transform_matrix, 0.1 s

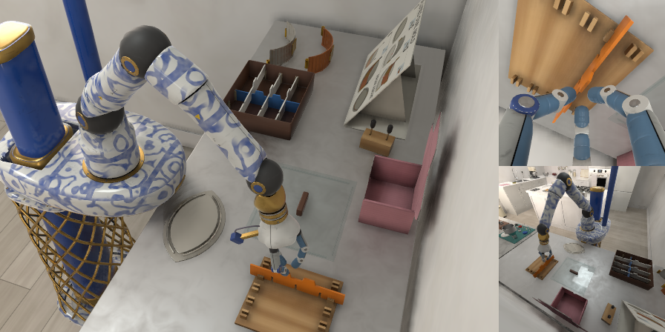R 577 -131 88, 26 -8 -96, 3 100 -8, 17, tips 0 -16 147, 14 8 147, -14 8 147. Base. Camera 730 -776 1064, -25 66 -71, 94 35 -1
matrix: -0.966 0.025 0.259 0.577 0.004 0.997 -0.080 -0.131 -0.260 -0.076 -0.963 0.088; gripper: 0.017; thumb: 0.000 -0.016 0.147; index: 0.014 0.008 0.147; middle: -0.014 0.008 0.147
base: 0.000 0.000 0.000

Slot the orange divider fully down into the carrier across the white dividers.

matrix: -0.966 0.025 0.259 0.578 0.004 0.997 -0.080 -0.131 -0.260 -0.077 -0.963 0.085; gripper: 0.016; thumb: 0.000 -0.016 0.146; index: 0.014 0.008 0.146
